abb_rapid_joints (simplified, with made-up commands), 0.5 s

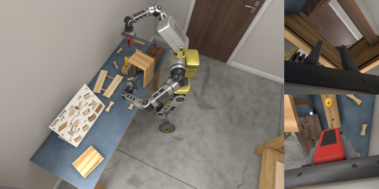R joints 133 39 -121 90 -58 90 -29, 459 -217 334, -1 0 -100, 94 -33 -1, 42. L joints 64 39 -98 77 -8 77 5, 365 52 130, -47 -88 2, 50 -25 83, 42. Torso joints 445. Base. Camera 307 1043 1473, 1 -52 -85, -100 -6 3
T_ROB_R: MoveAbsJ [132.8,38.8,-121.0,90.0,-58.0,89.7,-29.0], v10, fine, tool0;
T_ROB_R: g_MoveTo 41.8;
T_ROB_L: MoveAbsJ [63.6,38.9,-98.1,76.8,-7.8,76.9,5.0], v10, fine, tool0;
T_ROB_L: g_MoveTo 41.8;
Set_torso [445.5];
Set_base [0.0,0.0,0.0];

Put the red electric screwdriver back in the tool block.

T_ROB_R: MoveAbsJ [124.5,41.7,-125.4,96.2,-65.5,78.0,-27.0], v200, fine, tool0;
T_ROB_R: g_MoveTo 31.6;
T_ROB_L: MoveAbsJ [51.5,42.8,-86.0,78.3,-13.7,82.8,-43.2], v100, fine, tool0;
